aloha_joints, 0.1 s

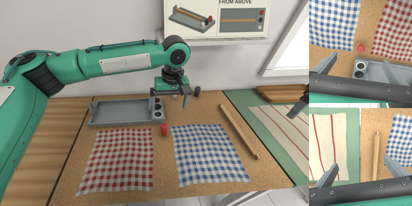R joints -15 85 39 111 95 -113 9, 410 -555 236, 0 1 -100, -18 98 1, 110. L joints 99 7 -84 95 99 -96 89, 492 -93 218, 0 0 -100, 0 100 0, 110. Torso joints 541. Base. Head -5 42. Camera 138 -10 559, 74 -6 -67, -8 -100 0
[1.725, 0.116, -1.466, 1.657, 1.734, -1.679, 1.558, 1.00, -0.263, 1.490, 0.672, 1.934, 1.653, -1.973, 0.164, 1.00, 0.541, 0.000, 0.000, 0.000, -0.079, 0.729]

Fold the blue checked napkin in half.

[1.721, 0.116, -1.469, 1.658, 1.730, -1.675, 1.557, 1.00, -0.100, 1.474, 0.490, 1.958, 1.639, -1.963, 0.106, 1.00, 0.544, 0.000, 0.000, 0.000, -0.082, 0.729]
